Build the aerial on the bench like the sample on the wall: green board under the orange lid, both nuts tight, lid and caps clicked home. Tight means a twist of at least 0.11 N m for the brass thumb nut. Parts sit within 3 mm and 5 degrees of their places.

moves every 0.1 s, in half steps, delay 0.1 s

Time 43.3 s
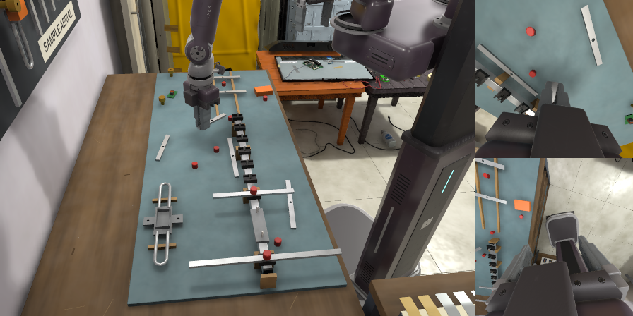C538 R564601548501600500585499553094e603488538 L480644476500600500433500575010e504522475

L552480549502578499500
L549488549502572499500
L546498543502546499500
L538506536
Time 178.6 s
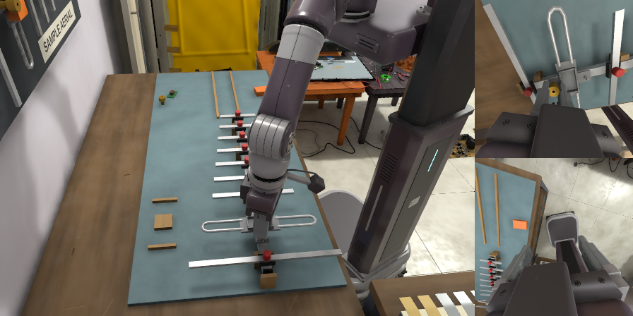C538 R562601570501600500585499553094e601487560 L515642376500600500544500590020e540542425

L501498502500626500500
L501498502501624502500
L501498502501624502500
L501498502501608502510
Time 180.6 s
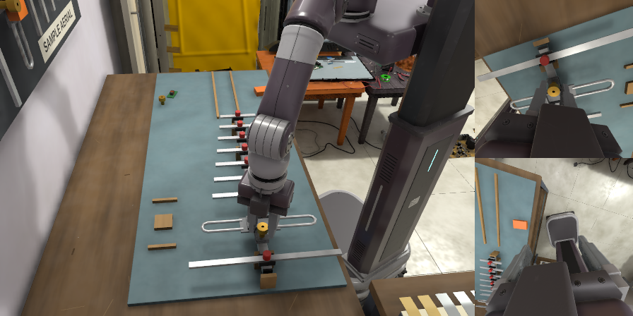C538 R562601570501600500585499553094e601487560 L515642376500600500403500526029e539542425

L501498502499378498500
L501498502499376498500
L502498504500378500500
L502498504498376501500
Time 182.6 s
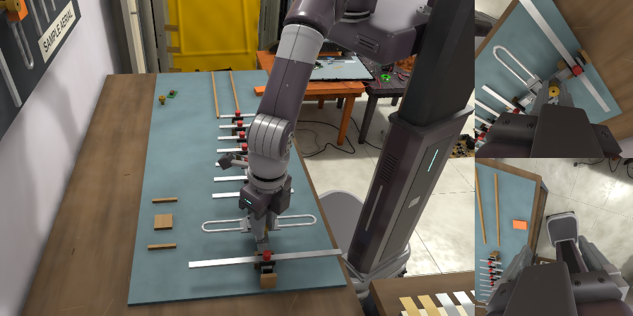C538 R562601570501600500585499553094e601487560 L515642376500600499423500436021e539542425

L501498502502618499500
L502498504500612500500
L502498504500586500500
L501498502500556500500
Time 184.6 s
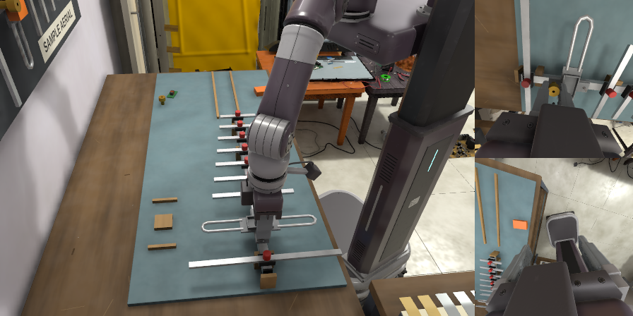C538 R562601570501600500585499553094e601487560 L515642376500600500500500600021e539542425

L501498502500496500500
hold
hold
hold
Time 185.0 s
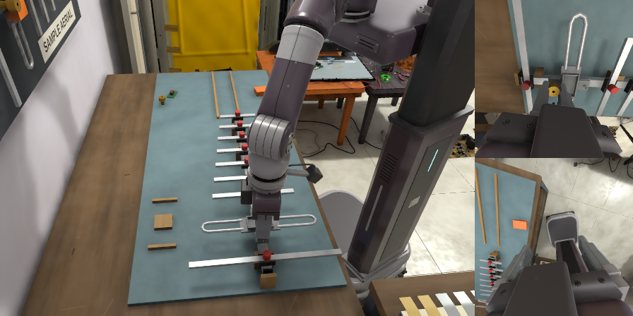C538 R562601570501600500585499553094e601487560 L515642376500600500504500600021e540542425

hold
L501498502500512500500
L501498502500524500500
L501498502500530500500
L501498502500526500500
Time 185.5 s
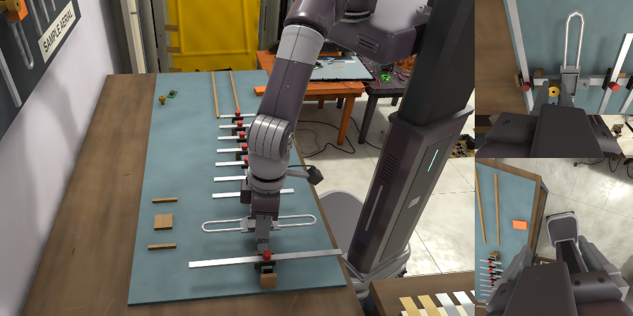C538 R562601570501600500585499553094e601487560 L514642376500600500512500599021e539542425

L503498501500516500500
hold
hold
hold
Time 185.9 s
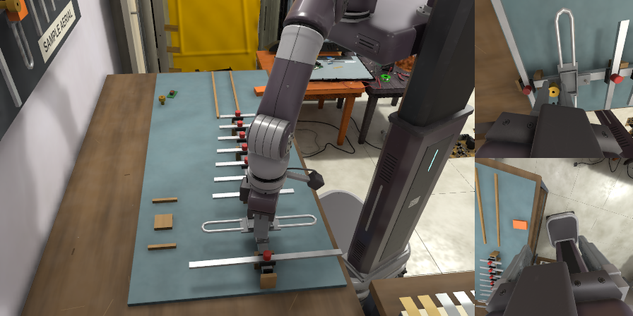C538 R562601570501600500585499553094e601487560 L514642376500600500524500597020e539542425

L502498504500522500500
L504498503500544500500
L504498503500554500500
L504498503501552502500
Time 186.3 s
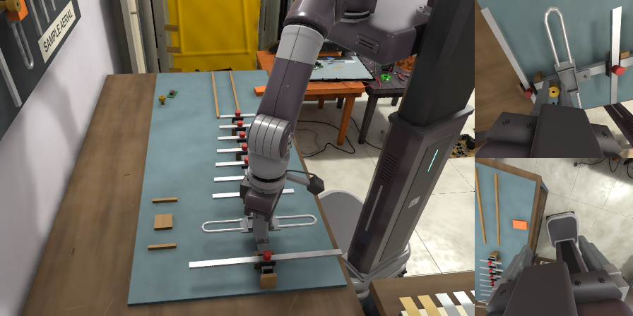C538 R562601570501600500585499553094e601487560 L515642376500600500542500591020e539542425

L501498502500494500500
hold
hold
hold
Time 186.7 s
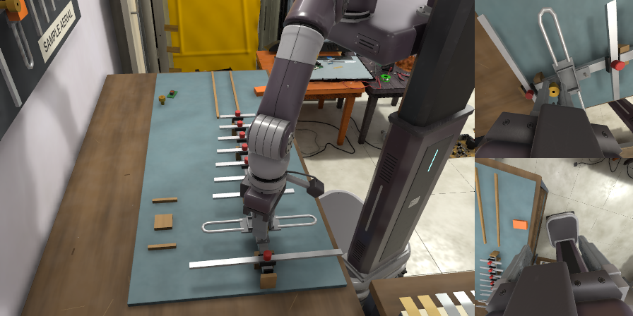C538 R562601570501600500585499553094e601487560 L515642376500600500545500590020e539542425

hold
L501498502500510500500
L501498502500524500500
L501498502500530500500
L501498502500528500500
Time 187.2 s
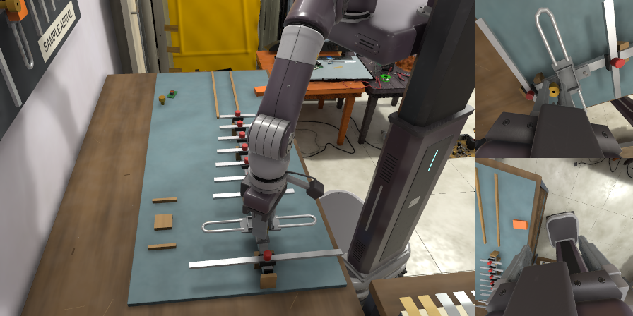C538 R562601570501600500585499553094e601487560 L515642376500600500551500586020e540542425

L501498502500518500500
hold
hold
L501498502500502500511
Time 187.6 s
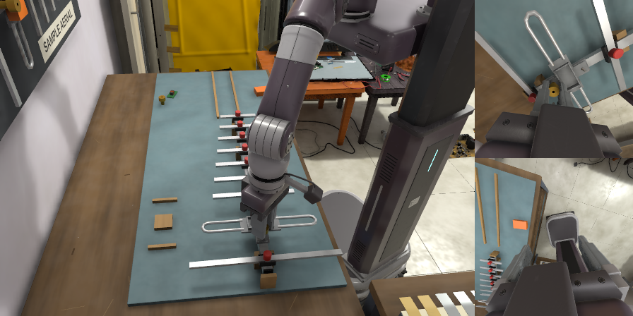C538 R562601570501600500585499553094e601487560 L515642376500600500561500580020e539542425

hold
hold
hold
L502496504
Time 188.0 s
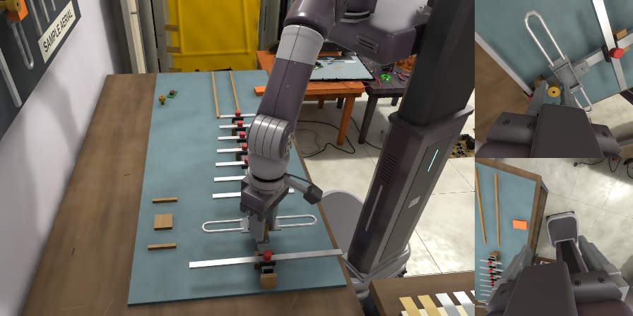C538 R562601570501600500585499553094e601487560 L515642376500600500561500579031e539542425

hold
L501492502
L500474504
L497456511500500500506
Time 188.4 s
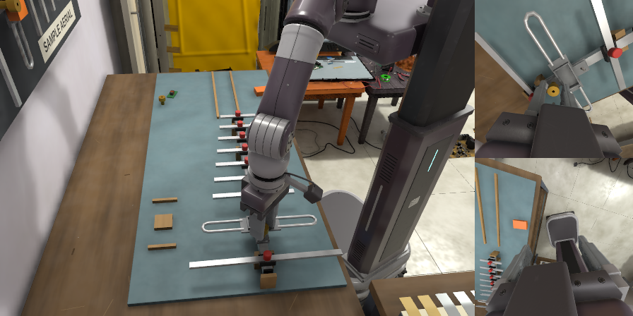C538 R562601570501600500585499553094e601487560 L515641376500600500561500579031e539542425

L487462532500492500500
L476480556500482500500
L459496588500472500500
L446504611500462500500
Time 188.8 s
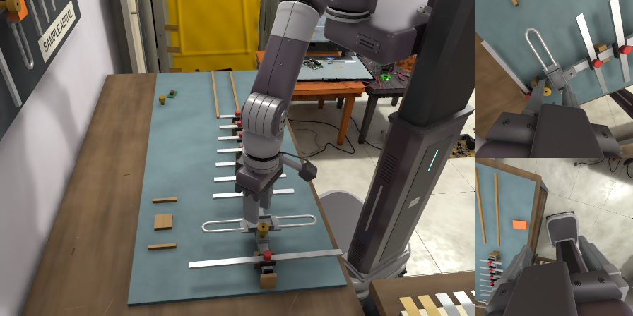C538 R562601570501600500585499553094e601487560 L511636384500600499554501584037e537533428

L441508622500458500500
L442508624502456499500
L441508627502456499500
L442508624500456500500
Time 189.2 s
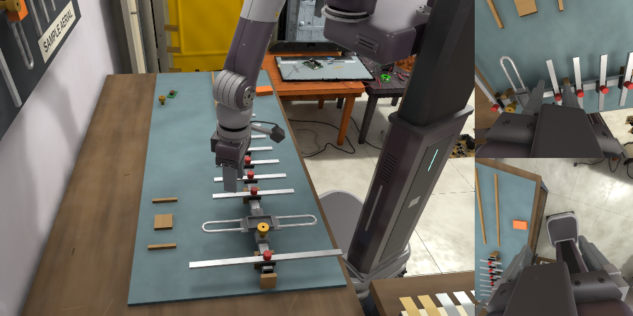C538 R562601571501600500585499553094e601487560 L499638409500600499527501596037e528525439

L442508624501456502500
L442508624503456501500
L442508624503456501500
L440508625500456500500
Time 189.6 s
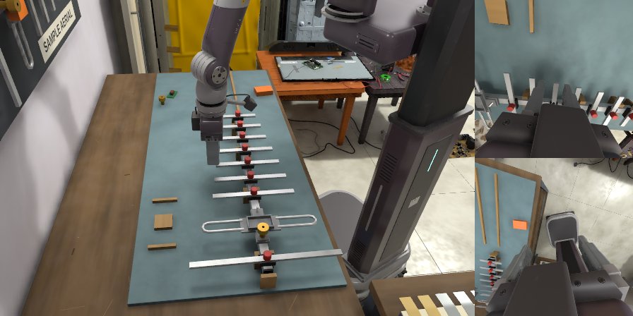C538 R562601571501600500585499553094e601487560 L486640435500600499495501600037e517523453

L440508625501456502500
L439508623501456502500
L439510623503456501500
L441510622503456501500
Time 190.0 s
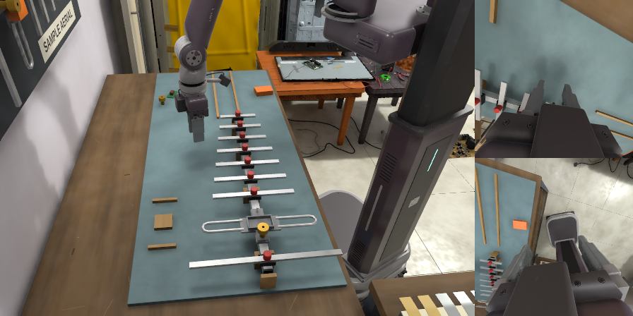C538 R562601571501600500585499553094e601487560 L474642461501600499464502593037e507524470

L439508623501456502500
L440508625501456502500
L439508623501456502500
L439510623501456502500
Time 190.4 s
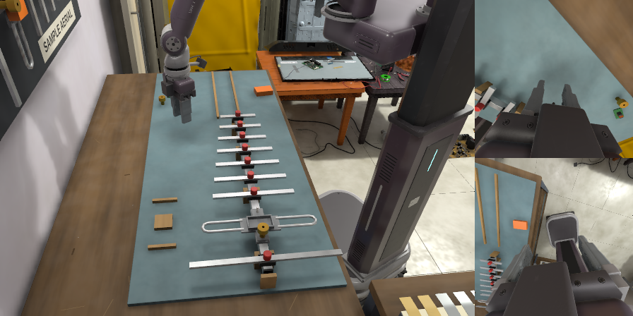C538 R562601571501600500585499553094e601487560 L461644487501600499437501577037e501528487

L439510623501456502500
L437508624501456502500
L438508622502456504500
L442510617502460504500
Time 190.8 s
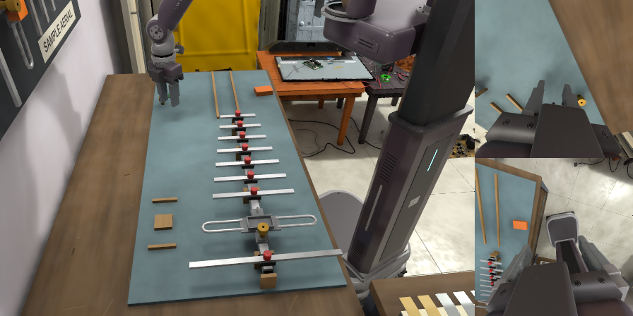C538 R562601571501600500585499553094e601487560 L449646512501600499416502554037e497538504

L456514592502476504500
L470518563502490504500
L485512531
L496504509
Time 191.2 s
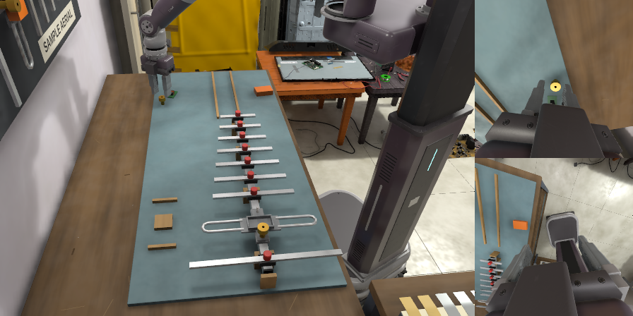C538 R562601571501600500585499553094e601487560 L441649530500600499408501540037e497554514

hold
hold
L502498499
hold
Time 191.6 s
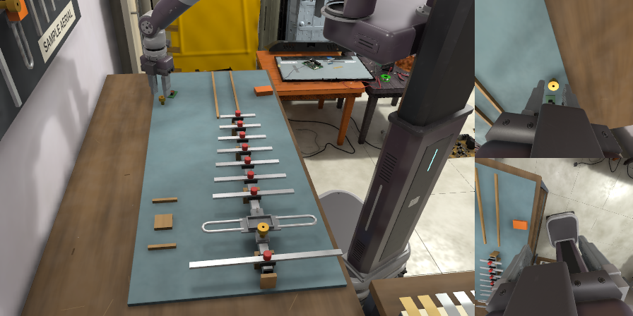C538 R562601571501600500585499553094e601487560 L440650530500600500409500541037e497556515

L504500498
L504508500
L505516502
L504520503
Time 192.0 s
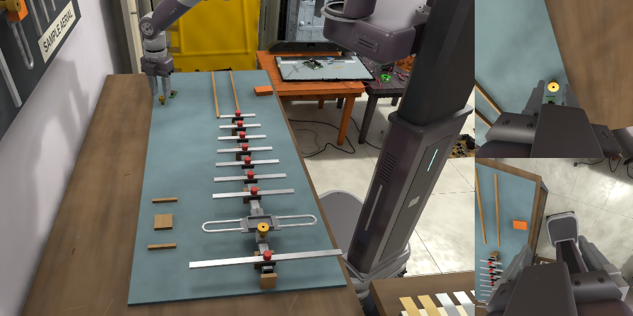C538 R562601571501600500585499553094e601487560 L440651530500600500409500541037e497557514

L504518503
L504514500
L503506501501500502463e500508500
Le495502498
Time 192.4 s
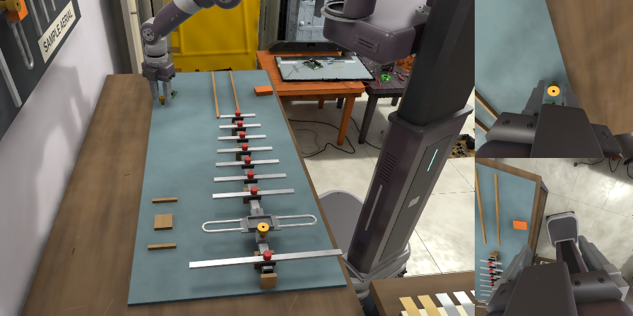C538 R562601571501600500585499553094e601487560 L440655531500600500409500541037e498563515

hold
hold
hold
L504496498
L504494498500500500500
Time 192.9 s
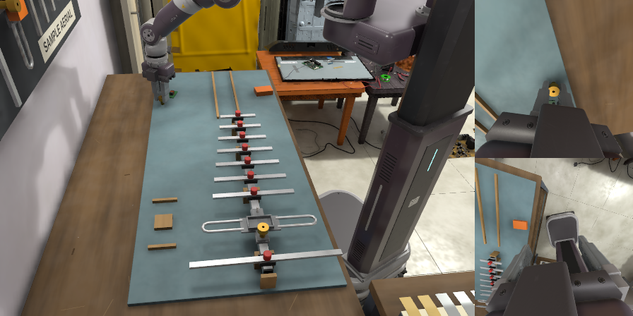C538 R562601571501600500585499553094e601487560 L440655531499600500409499541020e498562515

L506478494
L512464484501496497500
L526460455501478497500
L544468425499458498500
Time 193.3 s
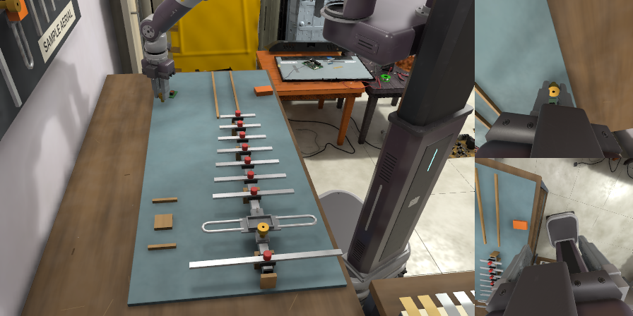C538 R562601571501600500585499553094e601487560 L441651529500600501408500538020e497556514

Re496502502 L558472401499444498500e495406448
L567478387499436498500
L567480383499432498500
L568482382499430498500
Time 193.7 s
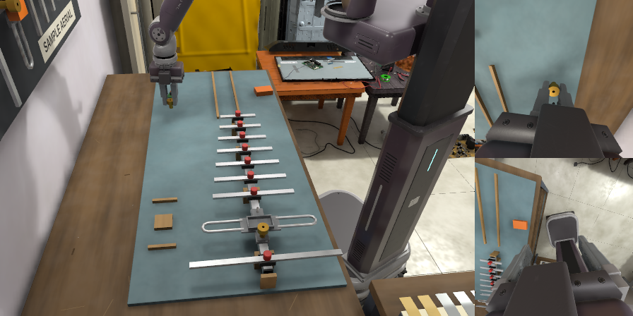C538 R562601571501600500585499553094e601487560 L452647508500600501400500498020e496538504

L568482385499432498500
L568482382497430499500
L568482382497430499500
L568484382499430498500
